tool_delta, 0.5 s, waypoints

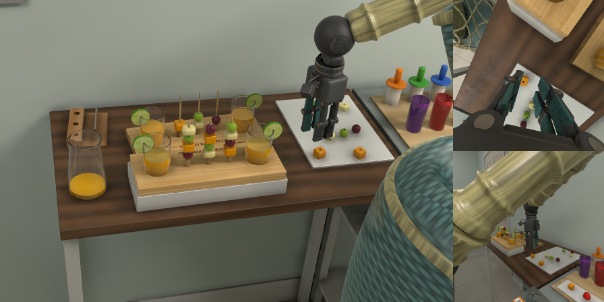R 271 866 1284, -1 100 0, -51 0 86, 32. Base. Camera 955, 4 59 80, 100 -7 0

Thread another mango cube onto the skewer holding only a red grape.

R489491524500499500500 B501500500
